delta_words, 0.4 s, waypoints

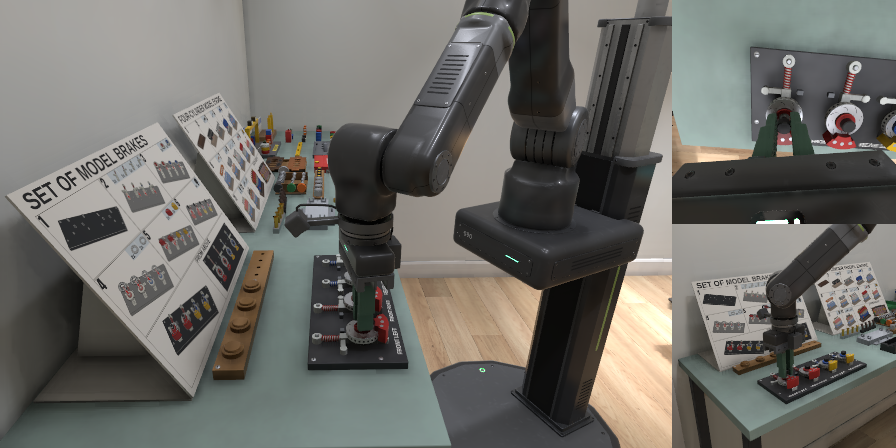R 37 351 514, 0 100 0, -19 0 98, 15. Base. Camera 405, 0 38 92, 100 0 0

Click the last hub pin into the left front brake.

R down 2 tipaway 0 open 15 B500500500
